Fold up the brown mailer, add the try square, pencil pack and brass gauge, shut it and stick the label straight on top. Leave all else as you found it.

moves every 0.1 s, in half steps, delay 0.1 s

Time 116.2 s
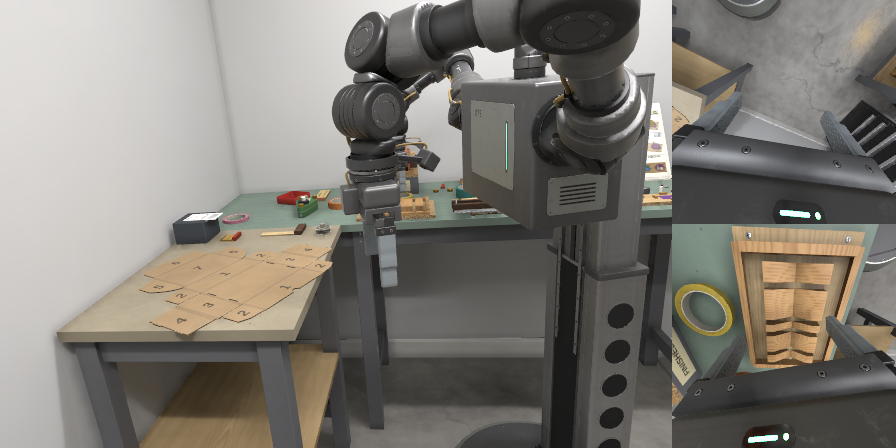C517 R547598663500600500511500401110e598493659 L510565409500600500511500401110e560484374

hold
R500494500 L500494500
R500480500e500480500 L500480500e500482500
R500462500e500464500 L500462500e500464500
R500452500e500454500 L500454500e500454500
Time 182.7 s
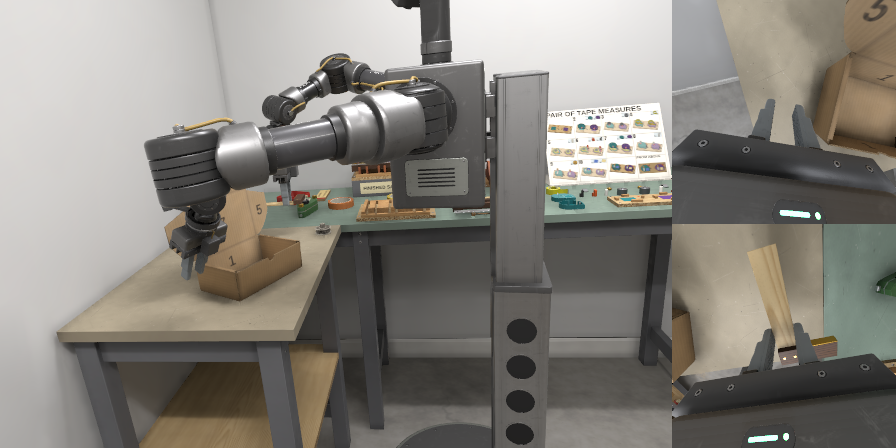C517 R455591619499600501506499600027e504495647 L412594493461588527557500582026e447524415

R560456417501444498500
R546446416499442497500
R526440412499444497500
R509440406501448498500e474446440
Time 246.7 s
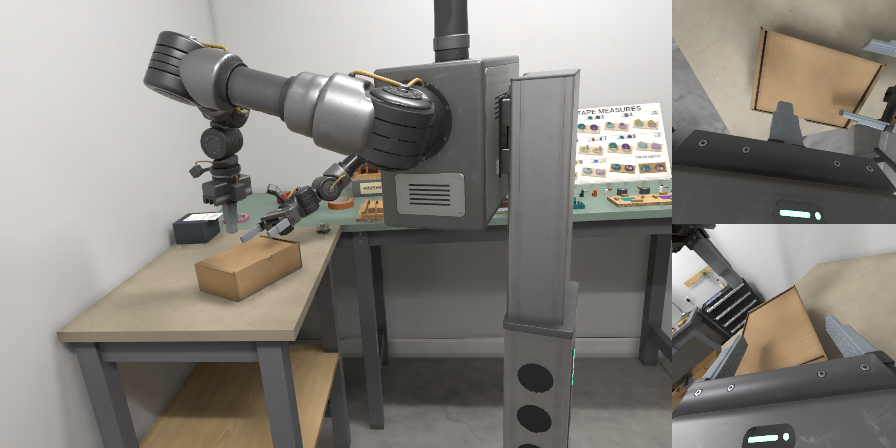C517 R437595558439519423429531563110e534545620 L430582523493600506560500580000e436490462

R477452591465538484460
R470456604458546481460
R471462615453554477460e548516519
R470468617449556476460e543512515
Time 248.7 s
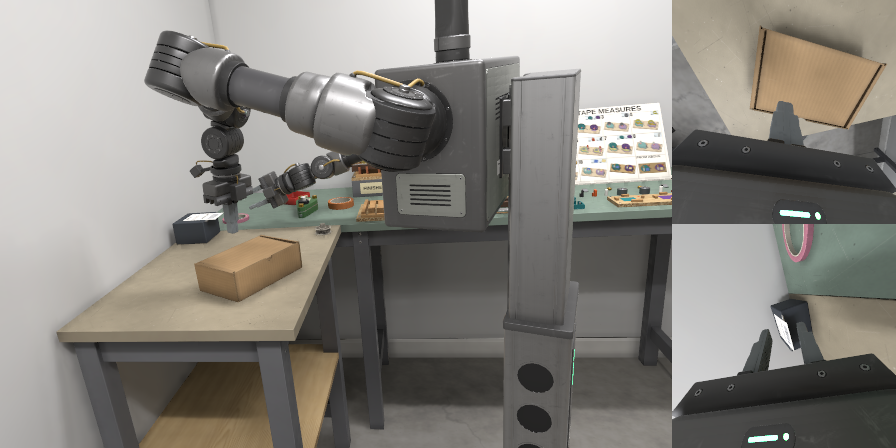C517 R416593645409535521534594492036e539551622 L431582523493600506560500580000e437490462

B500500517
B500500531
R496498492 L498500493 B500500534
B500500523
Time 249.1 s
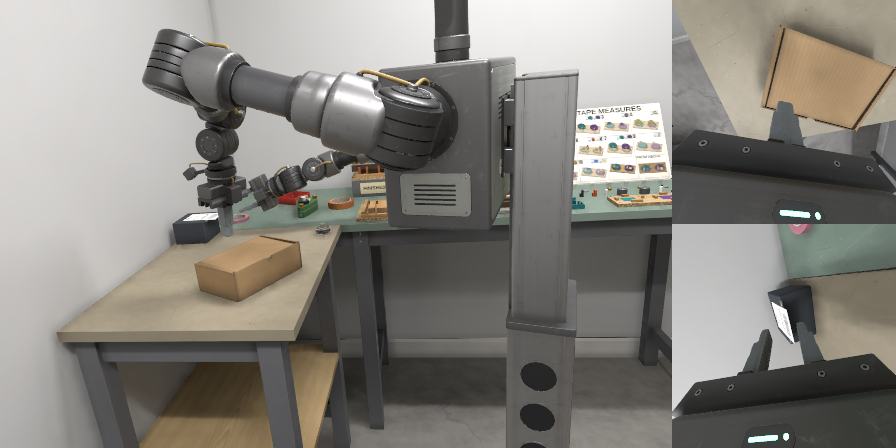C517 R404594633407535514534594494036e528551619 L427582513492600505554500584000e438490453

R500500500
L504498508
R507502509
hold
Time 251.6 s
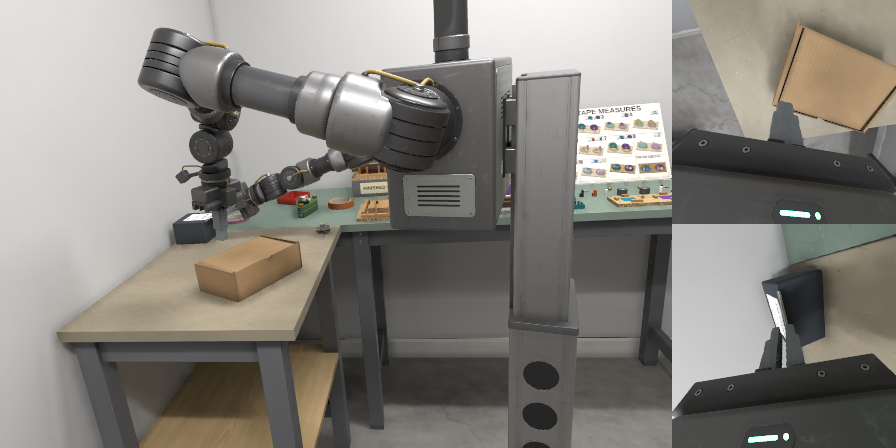C517 R392598634407534514534594495000e513553607 L427582512492600505553500585000e438490451

R500498500
R500488500
R502472501
R511458499
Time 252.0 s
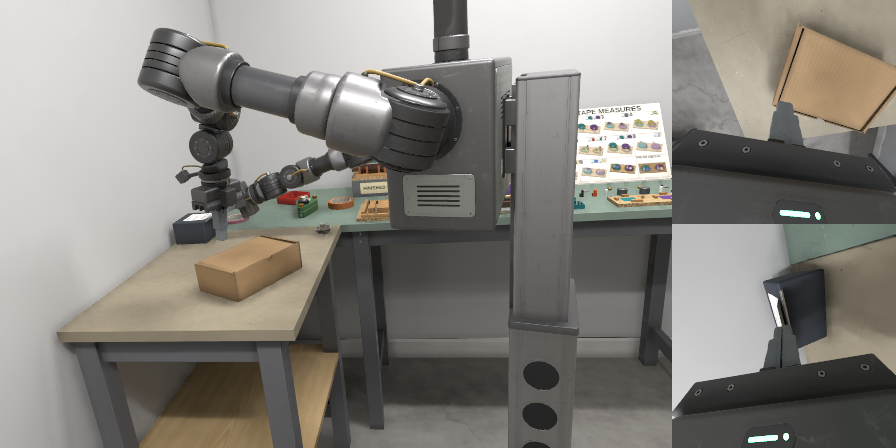C517 R392596634407535514534594495000e514551609 L427582512493600505553500585000e438490451

R522448497
R534442495
R536444493
R525462496
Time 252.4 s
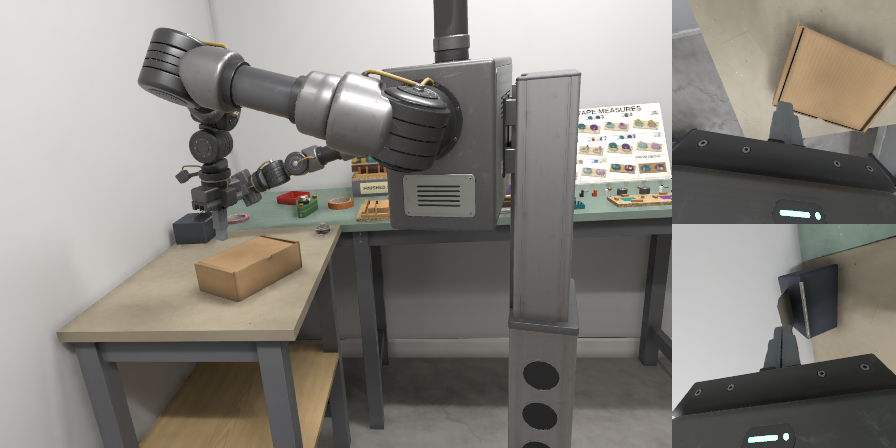C517 R398583634407534514534594495000e524546618 L427582512492600505553500585000e438490451

hold
R499500497500500500500
R498500499
hold
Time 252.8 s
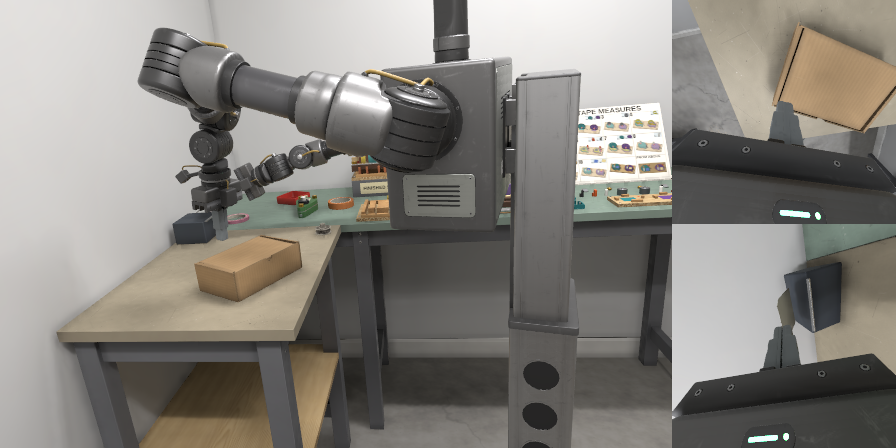C517 R399583633407534514534594495000e525545620 L427582511493600505553500585000e438490451

R508498484500496500500 L505498510500502500500
R521498452500488500500 L508500530500508500500
R535498419499478502500e538496524 L511500546500512500500
R546498397499468502500 L514500551500514500500
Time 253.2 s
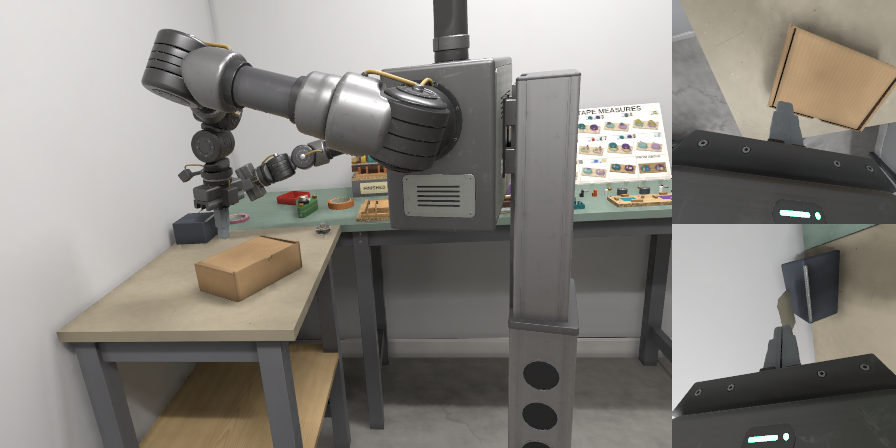C517 R402582624406534507534594497000e529545623 L428582517493600505557500582000e440490456

R551496389499462502500 L511498542500512500500
R555498386499458502500
R553498383499456502500
R554498381499454502500 L499500497
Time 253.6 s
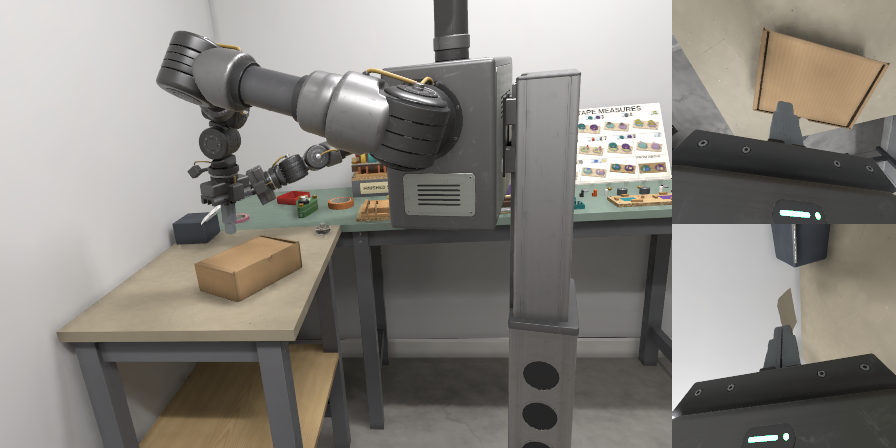C517 R413582601408533480532594506000e538545627 L430582522493600505561500579000e442491461

R553498383499452502500
R555498386499452502500
R555498386499452502500e497488503
R555498384499452502500e492492499
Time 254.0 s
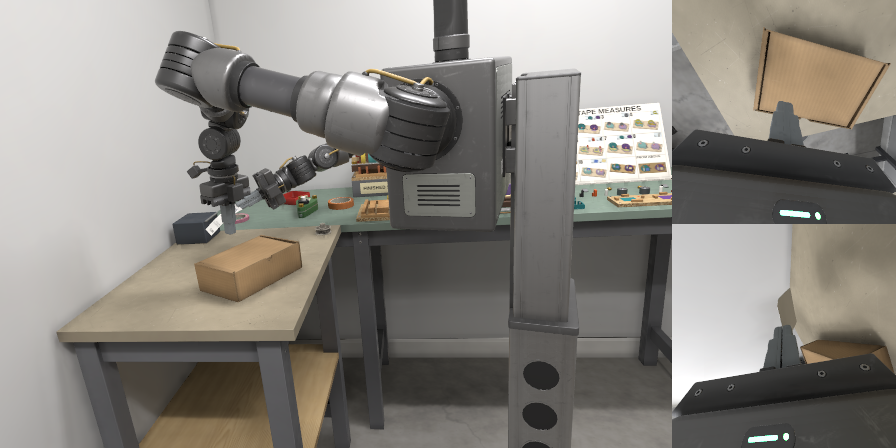C517 R425582577419532451527595516000e540544628 L430582522493600506561500579000e442491461

R553500383499456502500e487498495
R552504380498460499500
R549510388500466500500
R545516401499472502500
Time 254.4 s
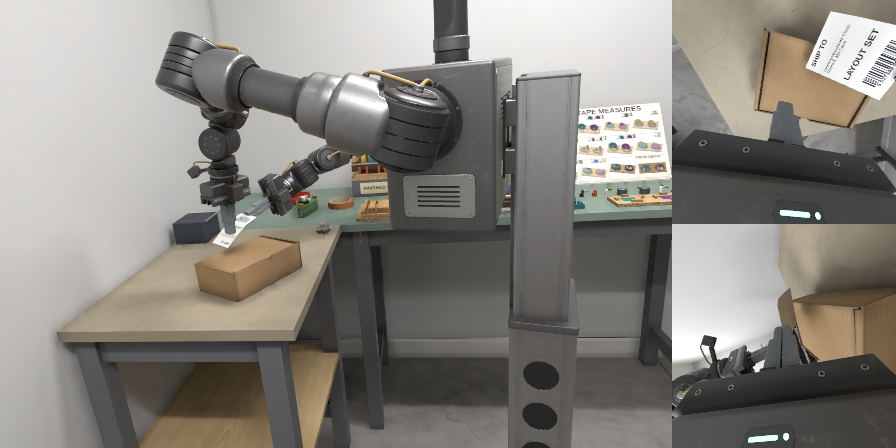C517 R435583553436531430521595523000e537545627 L429582522493600506561500579000e442491461

R536528428499480502500
R522538472500490500500
R513544500 L500508506
R509542511 L497522520
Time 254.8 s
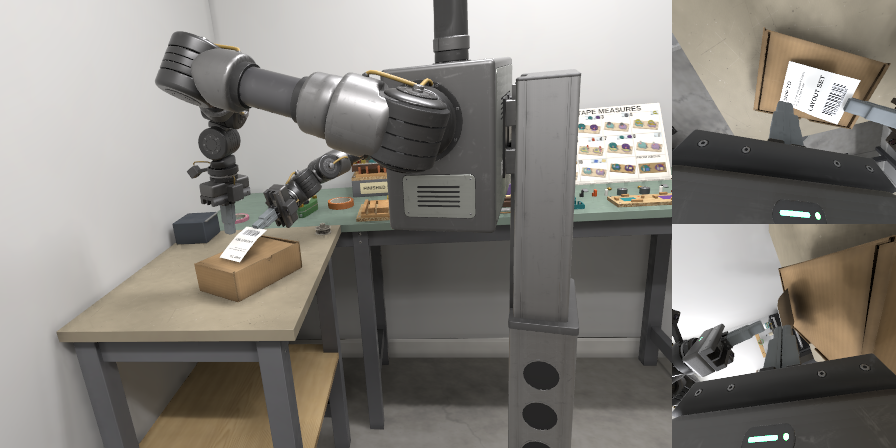C517 R441590545442531425519595525000e535549625 L429582522493600506561500579000e442491461

R507536511 L496532530
R505530510 L493532532
R502520505 L494524523
R502508501 L499512510
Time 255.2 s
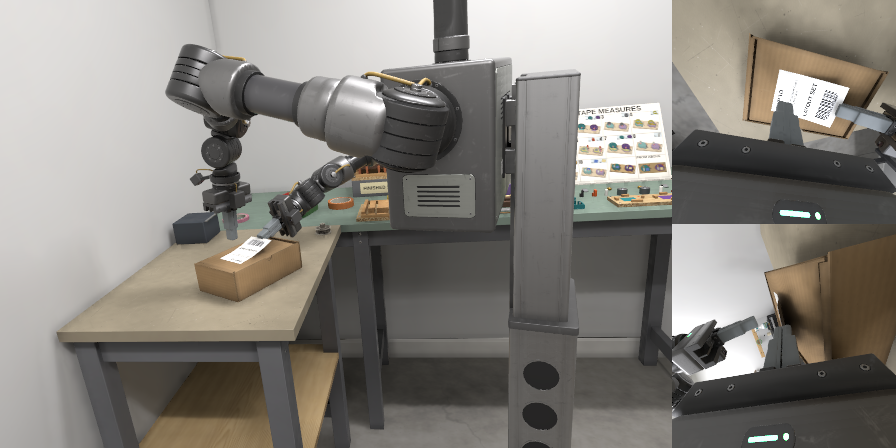C517 R442596547442531424519595525000e537552624 L428588529493600505561500579000e443496468

hold
hold
L500498500
L497502501
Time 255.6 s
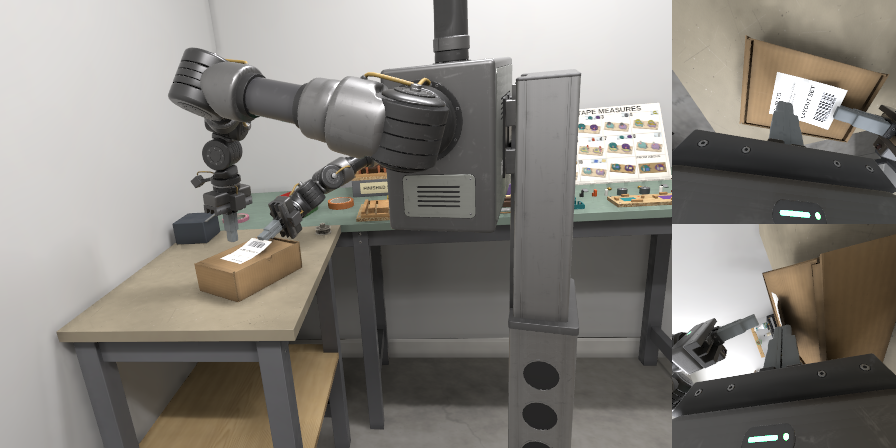C517 R442596546442531425519595525000e537552624 L428589529493600506561500579000e443497468

L498522499497500497500
L499544497496502494500
L499550497
L498546499498500499500
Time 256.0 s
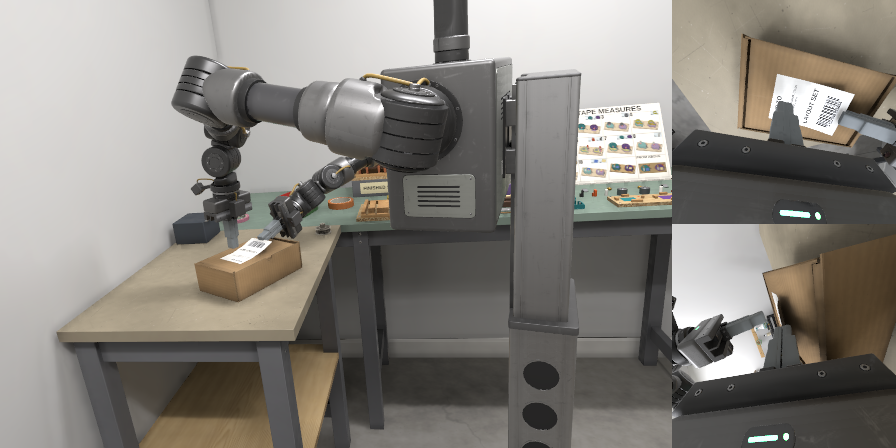C517 R442596546442531425519595525000e537552624 L428596528496600504561500579000e443502470

L500540500
L502532501
L501520498
R500502500498500499512
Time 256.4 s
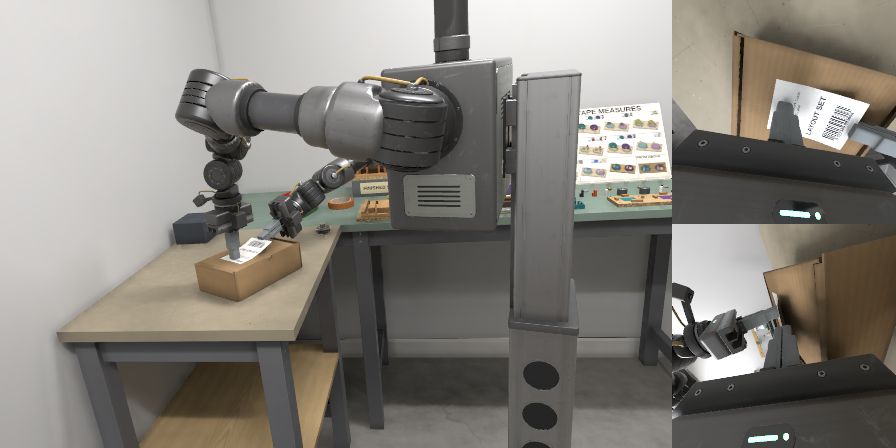C517 R442596546442531425518595525000e537552624 L428601529495600503561500579000e443506472

hold
hold
hold
R501500503
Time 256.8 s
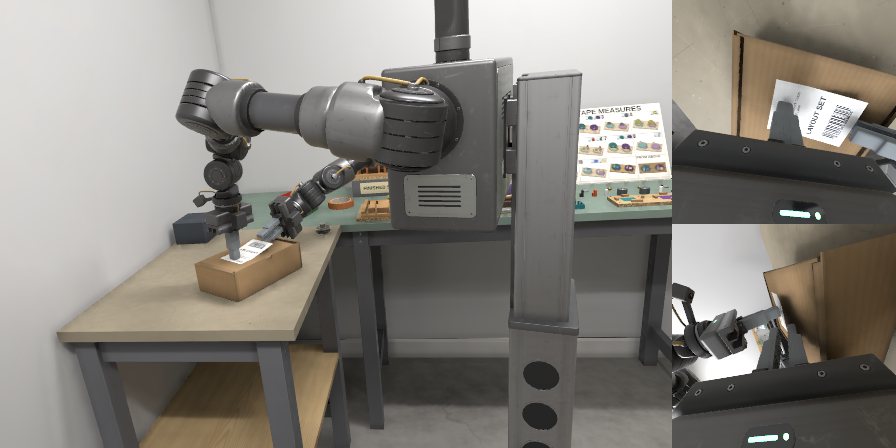C517 R442596546442530424518595524012e537553624 L428601529496600503561500579000e443506471

R508494513
R520488528 L500512500500500500528
R532476547 L502494501
R545466564e557458537 L506476508
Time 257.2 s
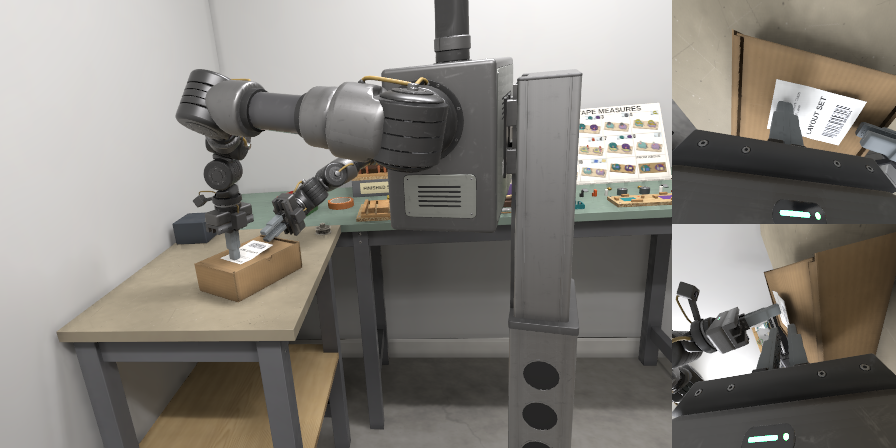C517 R446594552442531424519595524012e542550627 L428601529496600503561500579003e443505471

R557454575 L527468537
R561450574 L550476562500500500500
R544466551 L548498557
L528518535
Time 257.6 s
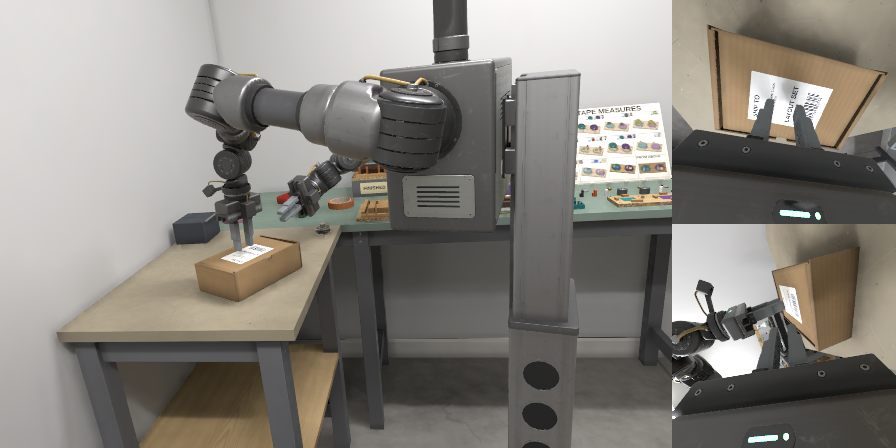C517 R457585566442530425519595524012e556541634 L436596538496600503561500579028e449504479

L506530513
L496530499
R497500497 L497526497
L503524499
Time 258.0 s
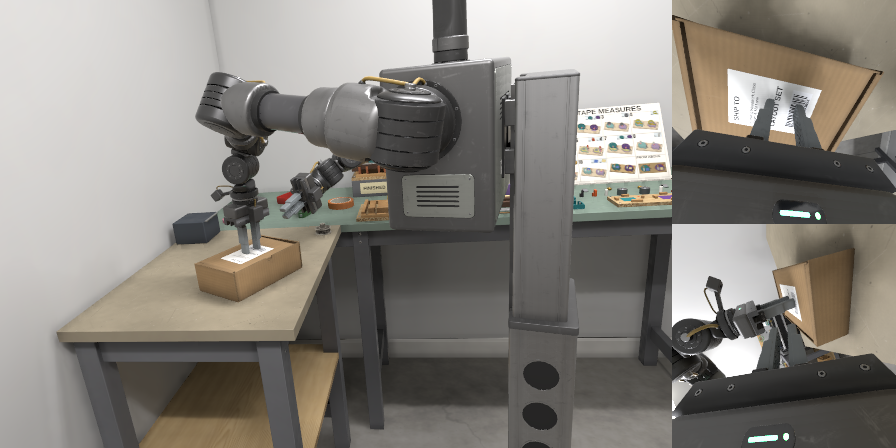C517 R457585565442531424519595524012e556541634 L436601540496600504561500579028e450507482

L503526499
hold
hold
hold
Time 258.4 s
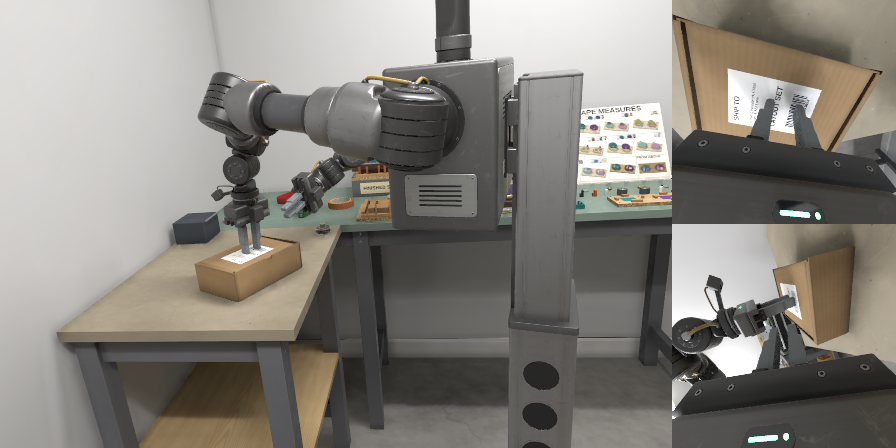C517 R457585565442530424518595524012e556541634 L436601540495600503561500579028e450508482

hold
hold
hold
R492502504
hold
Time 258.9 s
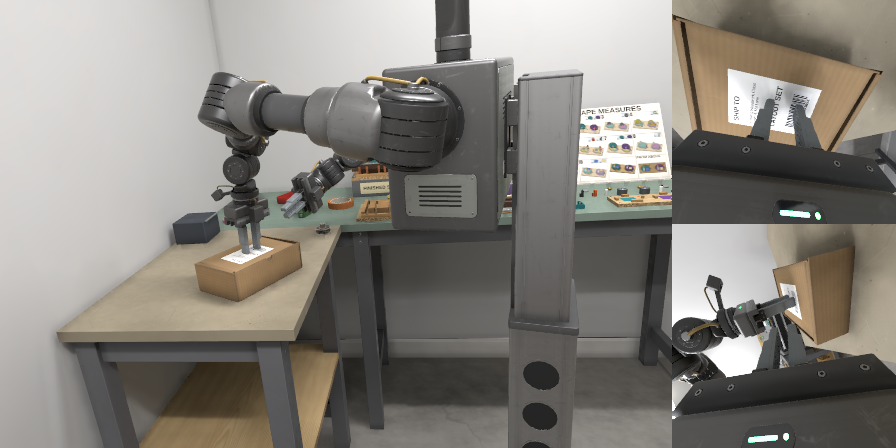C517 R457585566442530424518595524012e556541634 L436601540495600503561500579028e450508482

hold
hold
R504492512501500498540 L503500499
R511484518501500498540 L501472496501500498532
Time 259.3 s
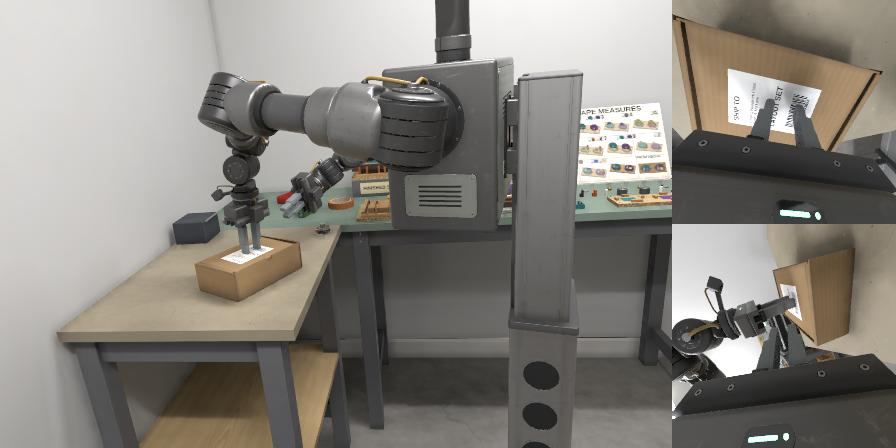C517 R457585567442531424519595524012e556541634 L437601540496600503561500579028e450507482

R508486513500500500540 L495434477e489442471
R506494502500500500540 L489404452500500500500
R503498497500500500528 L481406426
L476424416
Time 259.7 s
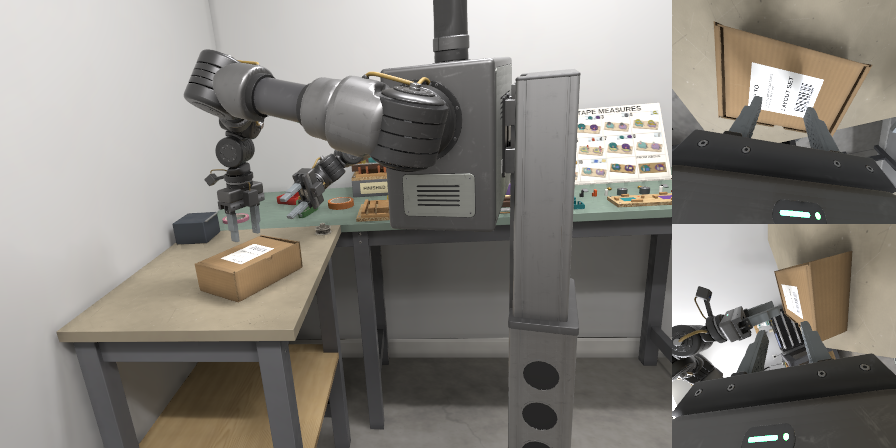C517 R458583568442531424519595524052e558539635 L435585531496600503561500579060e446494471

L480458440
L491484476
hold
hold
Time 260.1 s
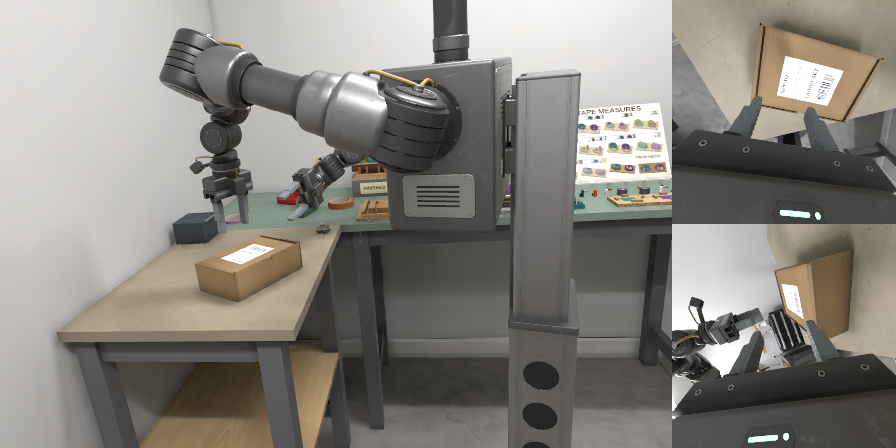C517 R458583568442531424519595524060e558539635 L432579524496600503561500579060e443489463

hold
hold
hold
hold
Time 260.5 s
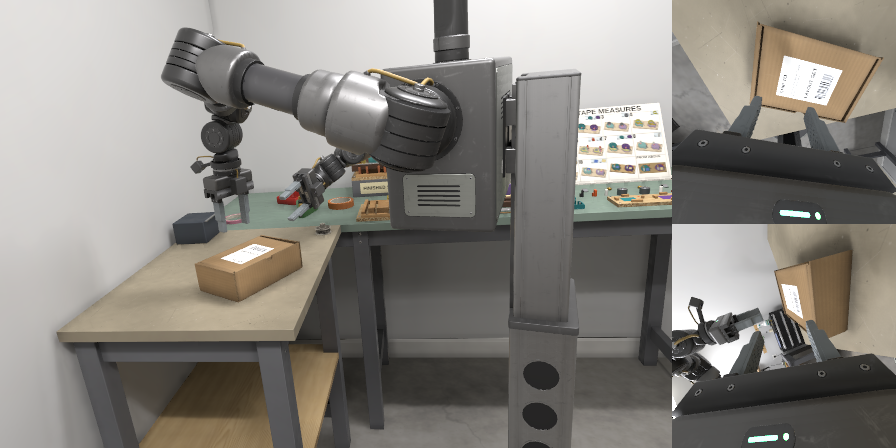C517 R458583568442531424519595524060e558539635 L432579524496600503561500579060e443489464

hold
hold
hold
R501498498
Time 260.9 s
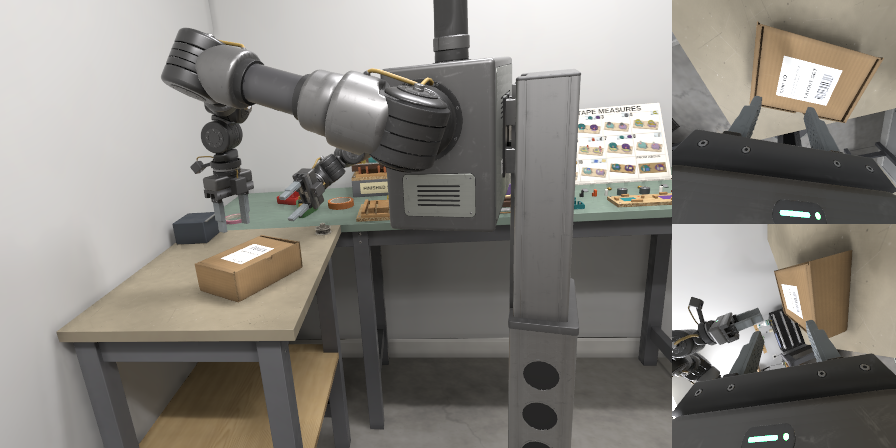C517 R458583568442531424519595524060e558539635 L432579524496600503561500579060e443489464

R503498497 L501500496
hold
R503500499
L500500500
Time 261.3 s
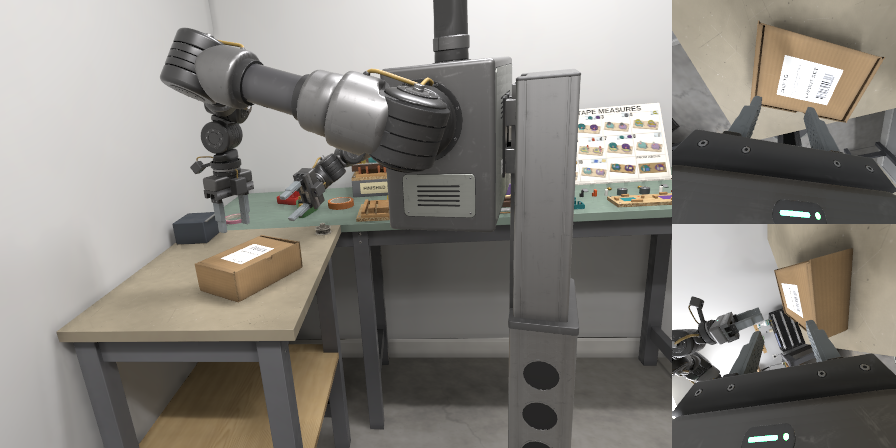C517 R459583568442531424519595524060e559539635 L432579523496600503561500579060e443489463

hold
hold
hold
hold
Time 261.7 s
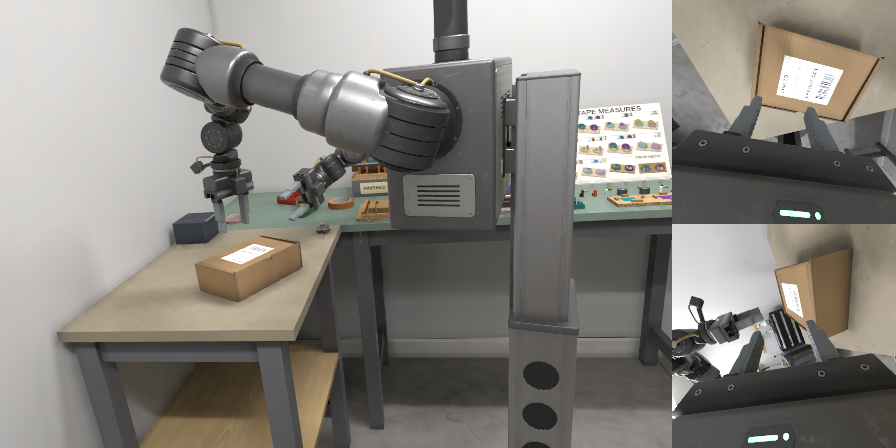C517 R459583568442531424519595524060e559539635 L432579523496600503561500579060e443489463

hold
hold
hold
hold
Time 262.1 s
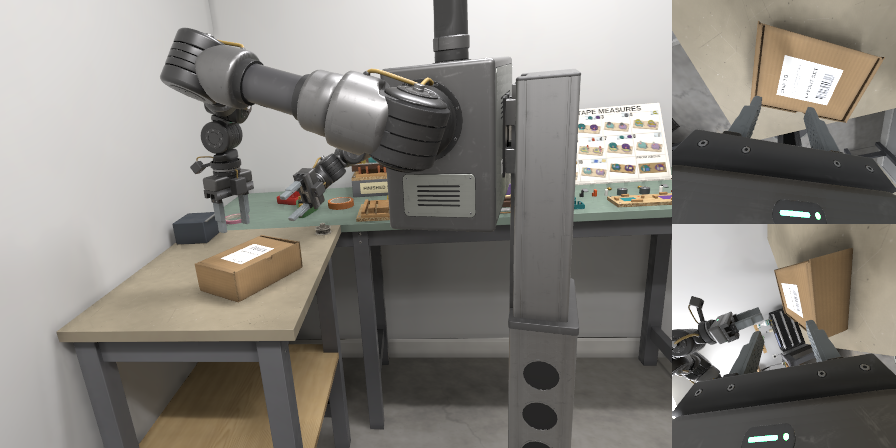C517 R459583568442531424519595524060e559539635 L432579523496600503561500579060e443489463

done
